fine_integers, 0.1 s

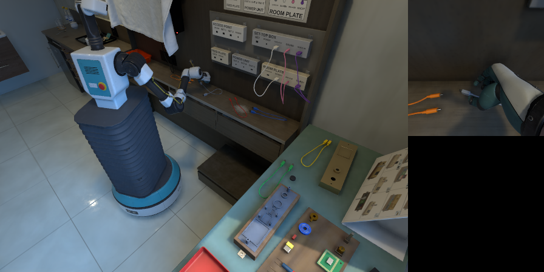R 569 -364 782, 40 41 -82, 70 -71 -1, 16, tips 15 25 124, 15 68 126, 6 43 75, -10 40 66, -22 39 60. Base. Camera -903 -874 1643, 69 25 -68, 28 -96 -7
56852,-36418,78188,-25855,-10488,-8065,1563,1493,2523,12417,1508,6824,12572,610,4349,7475,-997,4016,6582,-2159,3911,5979,0,0,0

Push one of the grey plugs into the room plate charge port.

57511,-35692,76486,-25935,-10461,-8026,1613,1482,2516,12417,1522,6796,12566,599,4428,7439,-998,4018,6563,-2114,3924,5917,3,7,1
